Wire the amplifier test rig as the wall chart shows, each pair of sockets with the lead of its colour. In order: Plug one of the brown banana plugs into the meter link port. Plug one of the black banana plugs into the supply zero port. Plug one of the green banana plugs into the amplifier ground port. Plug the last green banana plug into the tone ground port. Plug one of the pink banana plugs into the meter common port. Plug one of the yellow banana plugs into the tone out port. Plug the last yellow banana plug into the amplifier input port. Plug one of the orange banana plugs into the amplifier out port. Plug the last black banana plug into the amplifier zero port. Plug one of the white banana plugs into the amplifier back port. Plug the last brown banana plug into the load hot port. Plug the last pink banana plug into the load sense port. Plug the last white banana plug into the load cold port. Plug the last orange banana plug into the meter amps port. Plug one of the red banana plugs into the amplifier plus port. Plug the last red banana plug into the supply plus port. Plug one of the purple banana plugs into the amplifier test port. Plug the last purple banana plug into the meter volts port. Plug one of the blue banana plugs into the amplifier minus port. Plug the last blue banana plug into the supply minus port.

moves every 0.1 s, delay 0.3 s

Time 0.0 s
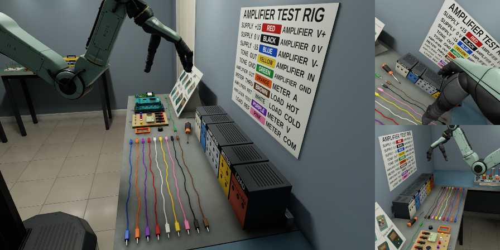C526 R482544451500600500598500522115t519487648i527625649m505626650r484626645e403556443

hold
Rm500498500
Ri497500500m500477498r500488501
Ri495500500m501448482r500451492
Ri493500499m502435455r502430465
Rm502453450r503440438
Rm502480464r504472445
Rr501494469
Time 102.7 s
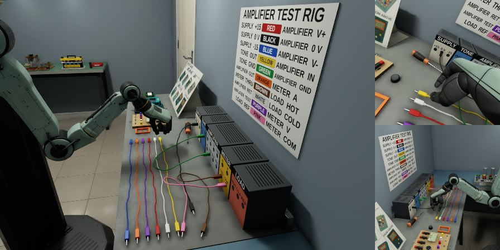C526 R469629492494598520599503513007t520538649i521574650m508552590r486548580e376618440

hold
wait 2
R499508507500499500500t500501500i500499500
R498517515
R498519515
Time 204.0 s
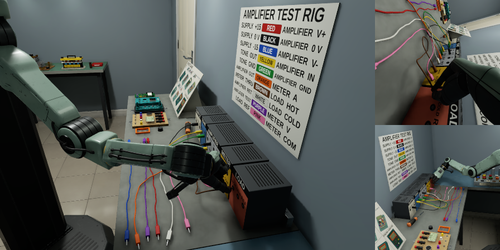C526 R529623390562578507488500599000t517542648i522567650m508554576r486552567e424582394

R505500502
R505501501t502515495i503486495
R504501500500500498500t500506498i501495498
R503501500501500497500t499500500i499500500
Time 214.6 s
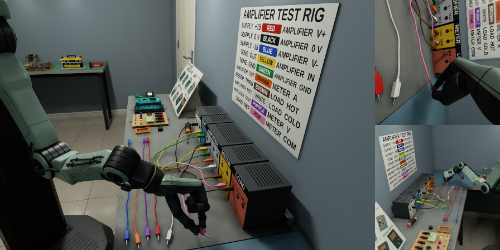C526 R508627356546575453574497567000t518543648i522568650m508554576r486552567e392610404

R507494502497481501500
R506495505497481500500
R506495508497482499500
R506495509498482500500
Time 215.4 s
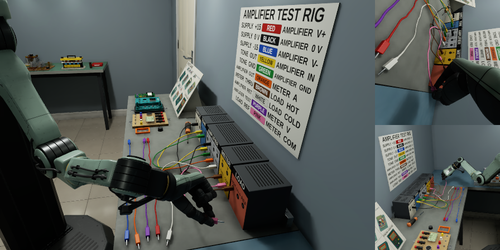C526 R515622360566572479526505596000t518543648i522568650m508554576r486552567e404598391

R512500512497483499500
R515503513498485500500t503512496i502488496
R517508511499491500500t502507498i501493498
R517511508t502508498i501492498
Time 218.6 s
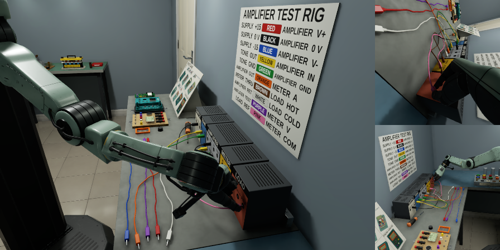C526 R533623372564577501484512598000t518543648i522567650m508554576r486552567e431566384

hold
R504501501t500511497i501490497
R503501500500500498500t500502500i500498500
R502501500501501497500t500499500i500501500
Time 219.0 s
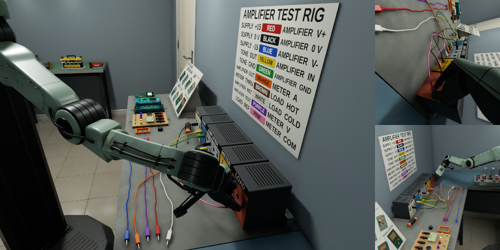C526 R533623372564577501484512598000t519543648i522567650m508554576r486552567e431566384

R501502501501501497500
R500501500500500497500t500499499i500500499
R498501500500500496500i500501500
R496501499501500496500t500498500i500502500
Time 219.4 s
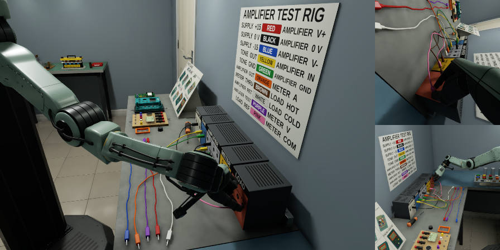C526 R534623372566575501485512598002t519541649i522569650m508554576r486552567e430567385

R490502497501500497500i500502500
R486503495500500497500i500499500m500498514r500496513
R485504495500500496500t501500500i500497500
R488503496501500496500
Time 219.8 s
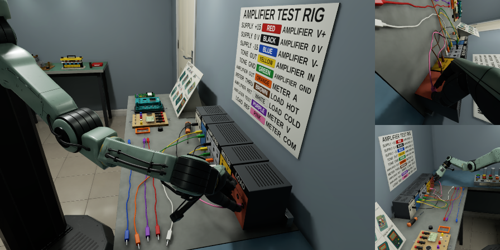C526 R533624372570572501486512598004t519539648i522570650m508554576r486552567e427572385

R493502498501500497500i500496500
R498501499500501497500i500496500
R499501500
Ri500495500
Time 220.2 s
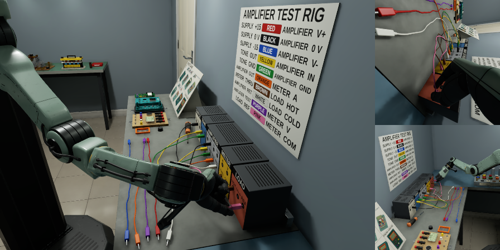C526 R527625370573568501487512598002t519539648i522569650m508552589r486548580e421581386

R500500499i501495500
Ri501494499
Ri501493498
Rt501507499i502490497m500500499r500500499
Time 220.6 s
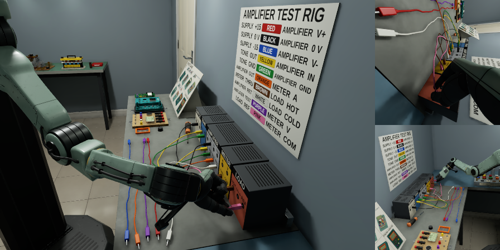C526 R527625370575566501488513598001t519539648i522566651m508552589r486548580e419583386

R501501499t500501501i500499500m499500500r500501500
R501500499t500504501r500501500
R501500499t500503501r500500501
Rt500506500
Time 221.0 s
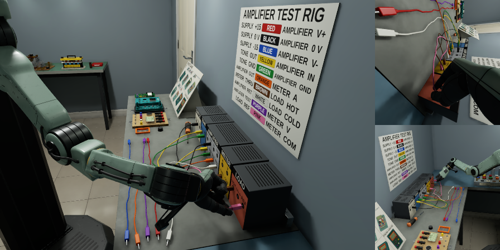C526 R527625370575566501488513598000t520542648i523562650m508552589r486548579e419583386

Rt500507500
Rt499507499
R502500500t500508499
R504500501t500509497i501491497r500500499
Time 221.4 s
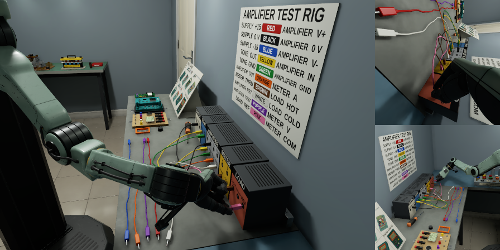C526 R527625370575566501488513598000t520544649i522564651m507552589r486549580e419583386

R507500502t502519493i504479493m501500497r500500497
R510500502t503529487i506468486m501500496r500500496
R511500502t502533484i506465483
R511501501t501533485m500500496r500500496
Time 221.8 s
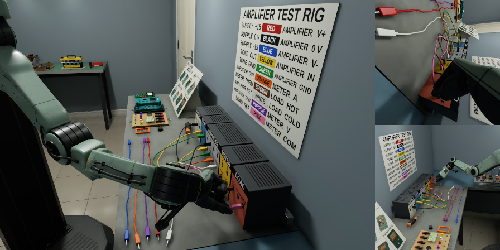C526 R527625370575567501488513598000t520548649i522565651m507552589r486548580e419583386

R512500502m500500496
R514500505m500500496r500500497
R515501505500500499500m500500496r500501497
R515500503m500500496r500501497
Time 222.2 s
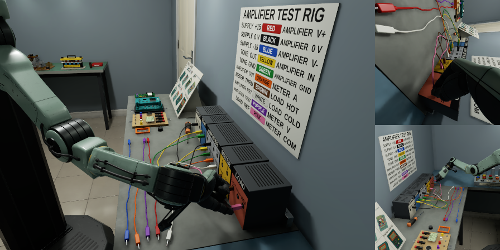C526 R529625370574567501488512599000t522549649i523563651m508552584r486549575e421580385

R515500504m500500496r500501497
Rm500501497r500501497
R511502502r500501497
Rm500502499r500501498
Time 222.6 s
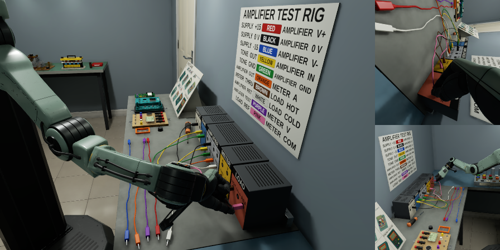C526 R530624370574567501488512599000t522549649i523563651m508552579r486550571e422579385

Rm500501499r500501499
R508501502t501528488i505471487m500500501r500501501
R503501500t499511495i501488495m500499506r500499505
R501500500t498494499i498510500m500501509r500500508
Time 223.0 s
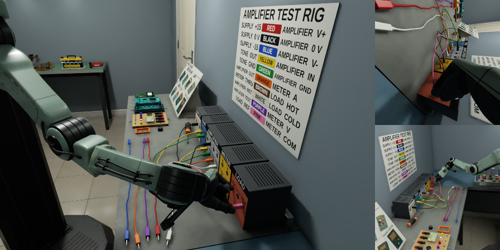C526 R530624370574567501488512599000t522549649i523563651m508554576r486551568e422579385

R501500500t498489500i499512500m500499511r500497509
R500500500t498487501i499512499m500499508r500498507
R499499499m500500503
R496494500501503500500t500497500i500502500m500500501
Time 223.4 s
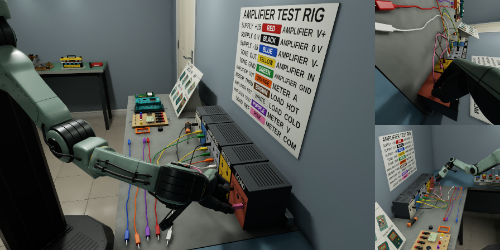C526 R529625370575567501488512598000t521547648i522567650m508554583r486550574e421580386

R493487501501508501500t500501500i500499500
R489484502502513501500
R487483503503517501500
R487487503503518501500
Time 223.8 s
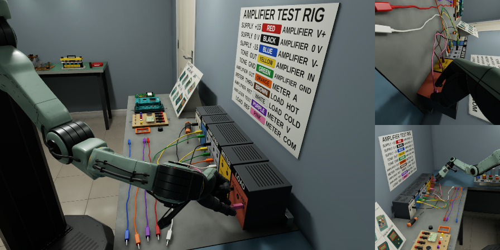C526 R529623370575566500490512599010t519536649i521577650m508553589r486548579e420582386

R487490502503518501500
R487493501503518500500
R486495501503518500500
R486497500503518500500
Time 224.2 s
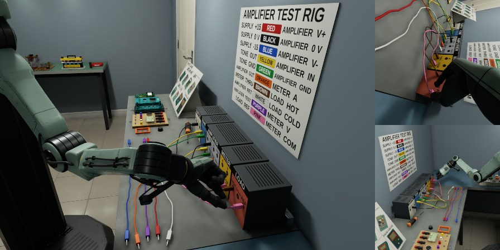C526 R523617370571568485513508599007t519538649i521575650m508553589r486548579e412593392

R486498499503518499500
R485500499503518499500
R485501499503518500500
R486502499503518500500
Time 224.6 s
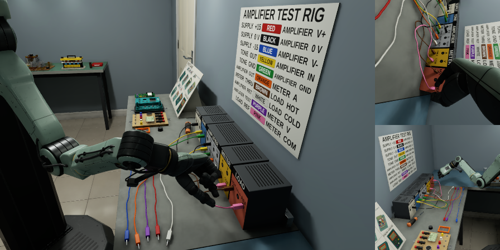C526 R516614369563570467543503590007t519538649i521575650m508553589r486548579e403602398

R486502499503518499500
R486503499502518499500
R486504499502518500500
R486504499503518500500
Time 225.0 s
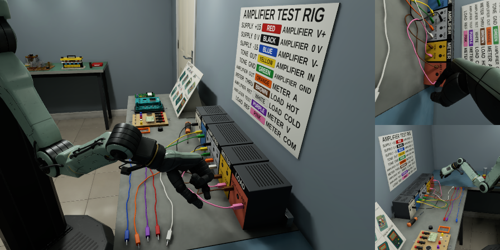C526 R510615368554572456563499577007t519538649i521575650m508553589r486548579e395608405

R486505498503518499500
R486506498502518499500
R486507498502518500500
R486508498502518500500
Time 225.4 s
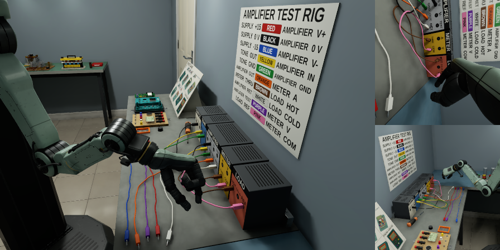C526 R503616367541573446582496557007t519538649i521575650m508553589r486548579e389613411

R487508498502518499500
R487509498502518499500
R488511498502518499500
R490514498502518499500
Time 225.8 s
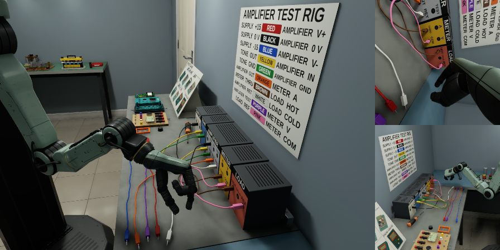C526 R496619366526575440595493532007t519538649i521575650m508553589r486548579e384615416

R491516498502518499500
R494515499501516499500
R497514500501512499500
R499510500500507500500
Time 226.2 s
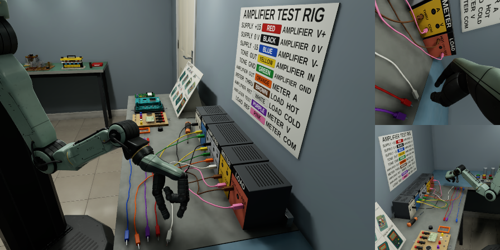C526 R490625365508578437600490501007t519538649i521575650m508553589r486548579e380617420

R500504500500503500500
R500500500
hold
hold
